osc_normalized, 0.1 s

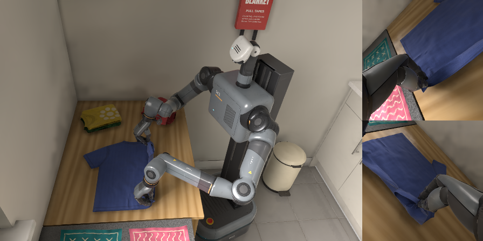R 469 -154 104, -28 11 -95, 94 -14 -30, 0, tips 15 40 124, 24 51 125, 6 51 125, -13 48 121. L 573 133 51, -35 14 -93, -86 33 38, 0, tips 16 -38 124, 24 -51 125, 6 -51 125, -13 -47 121. Base. Camera 861 822 1156, -39 -65 -65, -88 46 8

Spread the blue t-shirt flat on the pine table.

[0.055, -0.022, -0.008, 0.014, 0.029, -0.005, 1.00, 0.000, 0.000, 0.000, 0.000, 0.000, 0.000, 0.000, 0.000, 0.000, 0.000, 0.000, 0.000, 0.014, -0.005, 0.000, 0.014, 0.036, -0.001, 1.00, 0.000, 0.000, 0.000, 0.000, 0.000, 0.000, 0.000, 0.000, 0.000, 0.000, 0.000, 0.000, 0.000, 0.000, 0.000]
